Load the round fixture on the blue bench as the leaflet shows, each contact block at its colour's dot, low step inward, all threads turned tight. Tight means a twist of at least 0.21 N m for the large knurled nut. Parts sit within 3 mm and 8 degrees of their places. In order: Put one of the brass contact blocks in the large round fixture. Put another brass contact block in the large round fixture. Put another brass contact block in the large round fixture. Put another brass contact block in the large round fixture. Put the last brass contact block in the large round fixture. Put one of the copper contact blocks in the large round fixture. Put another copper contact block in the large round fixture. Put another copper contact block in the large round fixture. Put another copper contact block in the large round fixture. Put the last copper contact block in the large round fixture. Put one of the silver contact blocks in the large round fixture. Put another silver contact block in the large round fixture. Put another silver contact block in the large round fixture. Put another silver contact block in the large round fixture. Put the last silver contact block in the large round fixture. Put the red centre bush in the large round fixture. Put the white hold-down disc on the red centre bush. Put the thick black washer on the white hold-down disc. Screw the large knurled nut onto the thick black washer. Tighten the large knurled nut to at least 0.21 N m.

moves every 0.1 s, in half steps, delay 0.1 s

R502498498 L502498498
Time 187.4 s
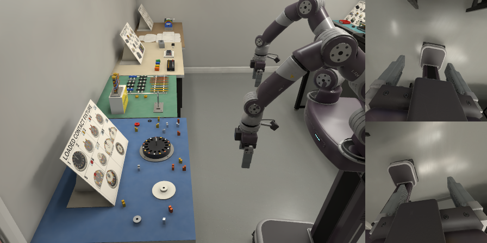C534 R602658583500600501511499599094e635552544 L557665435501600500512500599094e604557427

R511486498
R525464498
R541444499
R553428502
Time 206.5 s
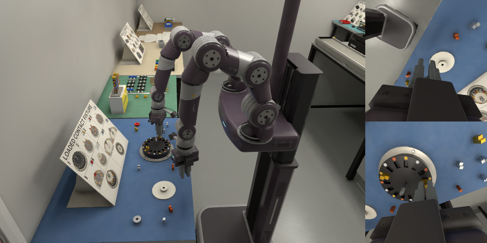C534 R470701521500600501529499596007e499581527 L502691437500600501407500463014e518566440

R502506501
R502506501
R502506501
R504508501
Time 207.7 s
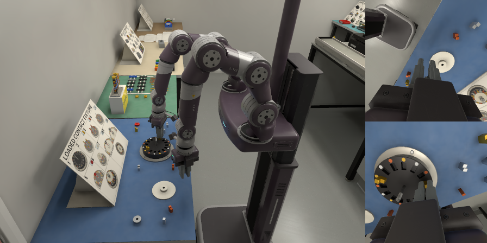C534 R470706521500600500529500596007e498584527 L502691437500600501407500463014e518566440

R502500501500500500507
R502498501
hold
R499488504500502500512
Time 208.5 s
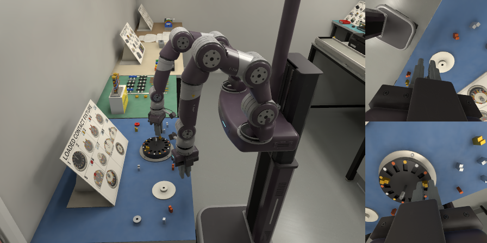C534 R468702523500600500534500594022e498581529 L502691437500600501407500463014e518566440

R412488569500574500500
R409496572500582500500
R409502574502584501500
R417508568501574503500
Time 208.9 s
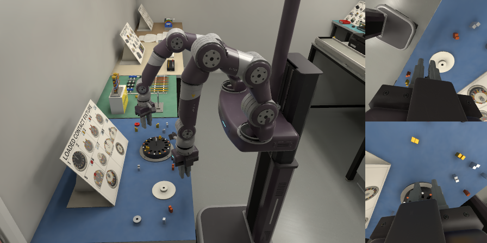C534 R449699537501600500576500564026e493587539 L501691438500600501407500463014e518566440

R430518556501558503500
R450524540501540503500
R476528519501522503500
R494522504501510503500
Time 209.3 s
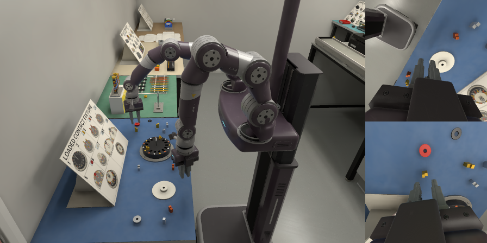C534 R434703550501600500597499525026e487600547 L502691438500600501407500463014e518566440

R500512500
hold
hold
R503498499
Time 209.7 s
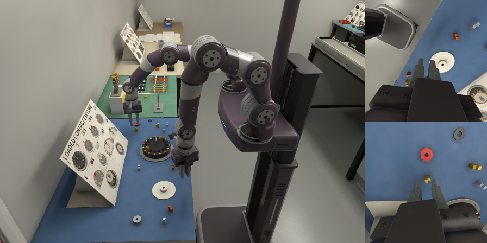C534 R433706550500600500598500520026e486603547 L502691438500600501407500463014e518566440

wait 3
R503496499
hold
R503498499
hold
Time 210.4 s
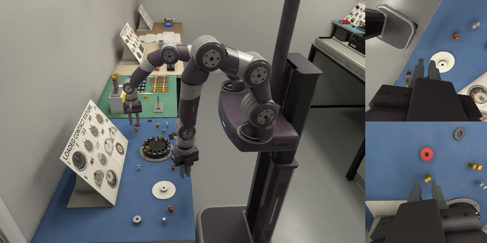C534 R433706550500600500598500521026e486603547 L502691438500600501407500463014e518566440

R503500499
R502510501
R502522501
R502526501
R502522501
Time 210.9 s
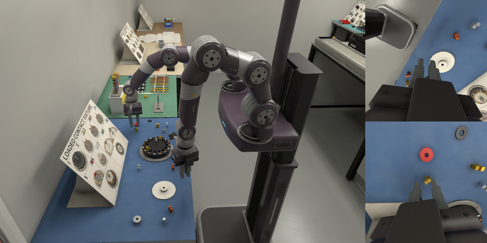C534 R433709550500600500598500521026e486605547 L502691438500600501407500463014e518566440

R504516499
R503508499
R502504501
R502500501
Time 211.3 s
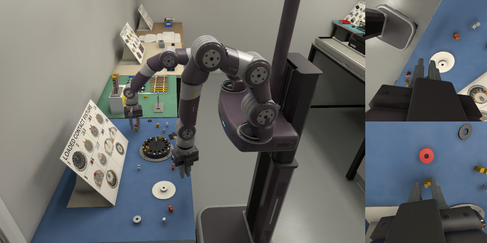C534 R433712550500600500598500521026e485608547 L502691438500600501407500463014e518566440

hold
R500498500500498500474
hold
R503498499
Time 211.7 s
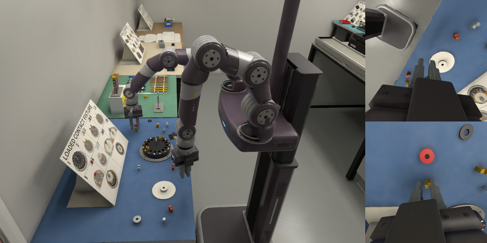C534 R433713550500600500598500521008e485609547 L502691438500600501407500463014e518566440

hold
hold
hold
R507478492500496500500
R515456480500486500500
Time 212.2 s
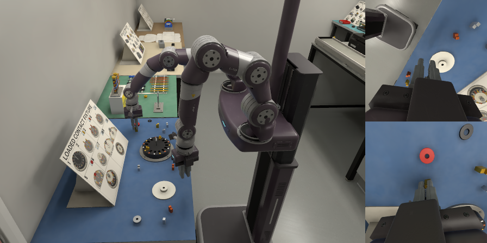C534 R433712550500600500598500522007e485609547 L502691438500600500407500463014e518566440

R532436456500466500500
R550428435500448500500
R560426419500432500500
R564434412499420497500
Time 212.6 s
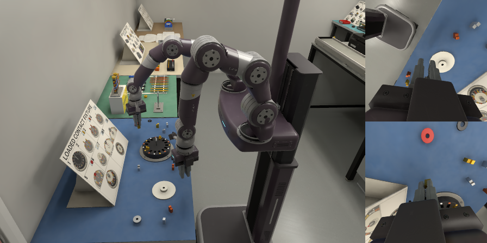C534 R441699539498600500587501549007e489594541 L502691438500600500407500463014e518566440

R564444408499414496500
R566454407499412496500
R568464403499412497500
R570476402499414497500
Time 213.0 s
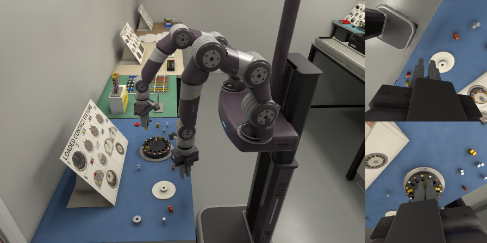C534 R454688519499600500541500591007e498579530 L502691437500600500407501463014e518566440

R570498402501418498500
R566520409499424497500
R551548431498438499500
R532564456498454499500
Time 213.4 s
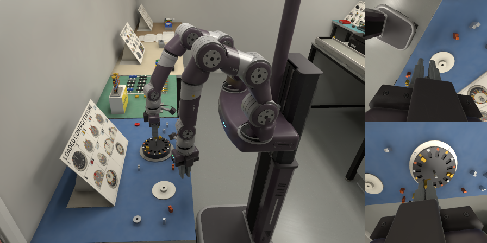C534 R468689499500600501484499599007e505575517 L502691437500600501407500463014e518566440

R518558479498472499500
R507540492
R504520499
hold
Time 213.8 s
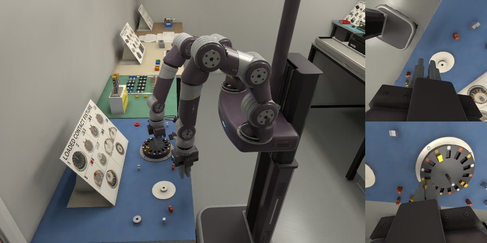C534 R470701494500600500467500595007e503583511 L501691437500600501407500463014e518566440

hold
hold
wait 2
R501500503
hold
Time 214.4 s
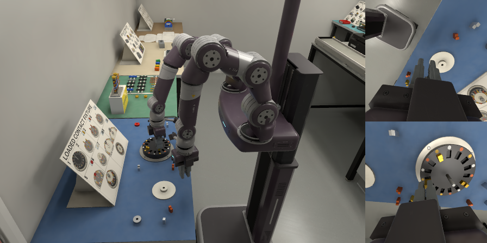C534 R471701494500600500468500595007e503584511 L502691437500600501407500463014e518566440

R501498503
hold
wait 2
R501502503
R501506503
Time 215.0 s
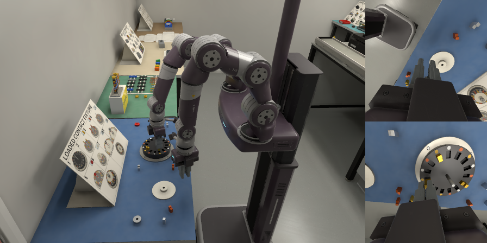C534 R470701495500600500468500595007e503584511 L502691437500600501407500463014e518566440

R502508501500498500500
R502508501
R502506501
R502504501
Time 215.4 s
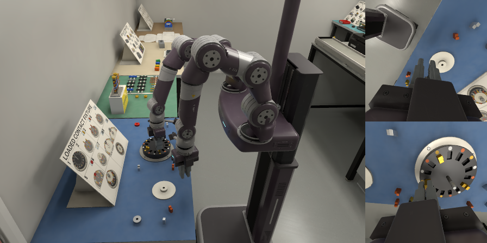C534 R470703495500600500467500594007e502585511 L502691437500600501407500463014e518566440

R504504501
R503504503
R501504503
hold
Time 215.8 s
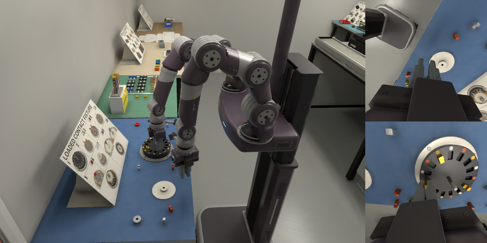C534 R471704495500600500467500594007e502586511 L502691437500600501407500463014e518566440

hold
hold
hold
R501500503
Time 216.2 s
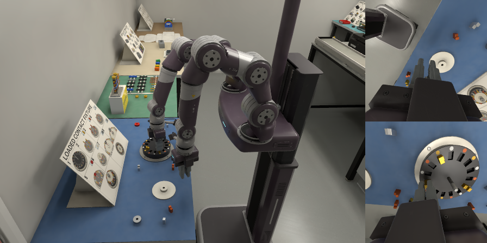C534 R471705495500600500467500594007e502587511 L502691437500600501407500463014e518566440

R501502503
R501506503
R501506503
R501504503
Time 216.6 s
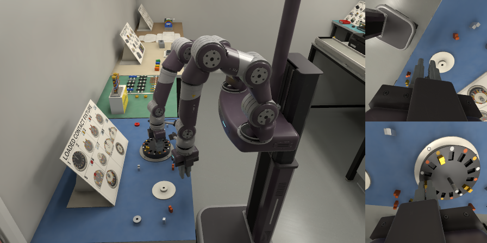C534 R471706495500600500467500594007e502587511 L502691437500600501407500463014e518566440

hold
hold
hold
R504500501500500500510
R504500501500500500507
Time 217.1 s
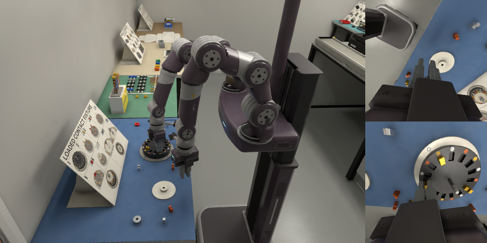C534 R470706495500600500467500594007e501588510 L502691437500600501407500463014e518566440

hold
hold
R502488501 L502498488
R506472500500496500500 L504498465
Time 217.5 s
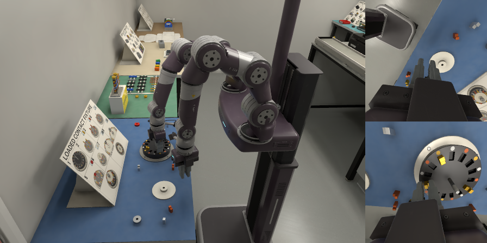C534 R471706495500600500467500594014e501588510 L502691437500600501407500463014e518566440

R522468493500482500512 L504498440
R548476483500460500500 L507498420
R565490476500440500500e526474473 L506500422e507502467
R572502474500428500500 L505500443
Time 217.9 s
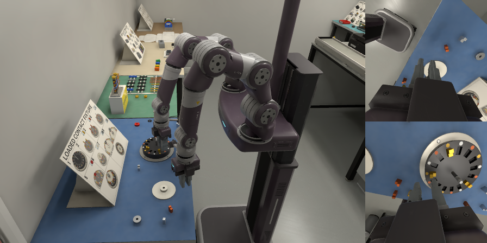C534 R477701492500600500448500585026e505582509 L502691424500600501407501462014e520566431

R574510475500426500500 L503498467
R571514478500430500500
R557516484501448498500
R535518491499472497500
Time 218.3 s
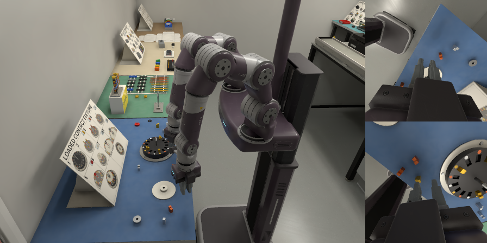C534 R492703486499600500412499548026e512580502 L502691417500600501407501463014e521567426

R518516496498490499500 L502498501
L502498501498500499500
R502500501500500500500
hold
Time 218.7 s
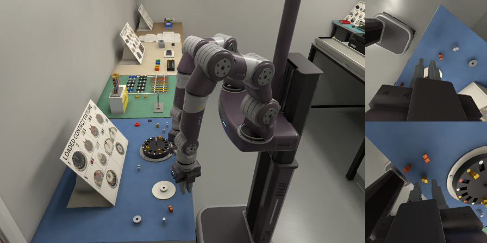C534 R495706485500600500409500541026e513582499 L502691417500600500407501463014e521567426

hold
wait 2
L502498505
hold
hold
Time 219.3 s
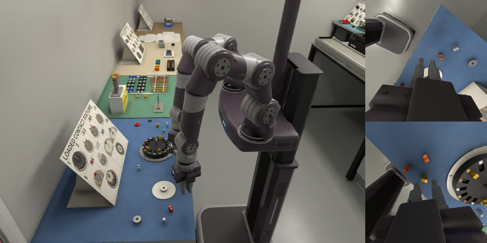C534 R495706485500600500409500541026e513582499 L502691418501600500407501463014e521567426

hold
R502510501500502500500
R502522501
R502526501500502500500
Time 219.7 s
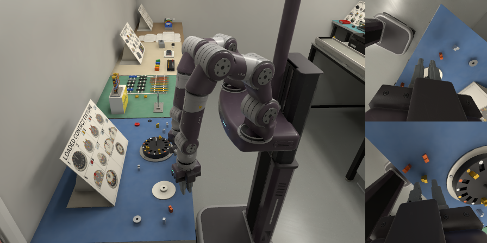C534 R495707485500600500409500541026e512583499 L502691418500600500407501463014e521567426

R503522503
R503514503500502500500
R501508503
R502504501
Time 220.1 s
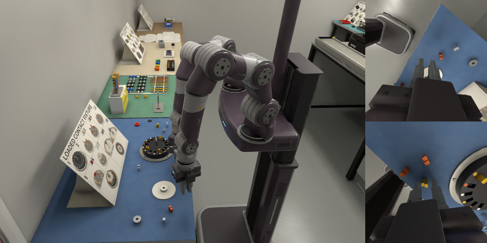C534 R496712485500600501409500542026e511588498 L502691418501600500407501463014e521567426

hold
hold
R501498503497500501474
hold
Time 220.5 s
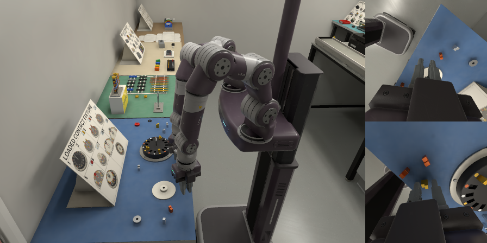C534 R496713485500600501410500543026e511588498 L502691418500600500407501463014e521567426

R501498503500500500500
hold
hold
hold
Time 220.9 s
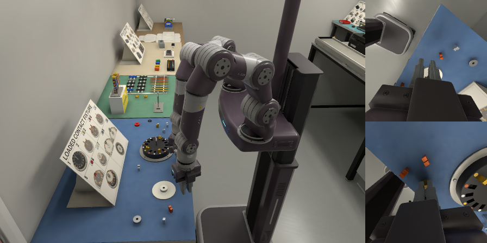C534 R495713485500600500410500543007e511588498 L502691418501600500407501463014e521567426

R493480508
R481458519500502500500
R458438534500506500500
R441426549500508500500 L501498503
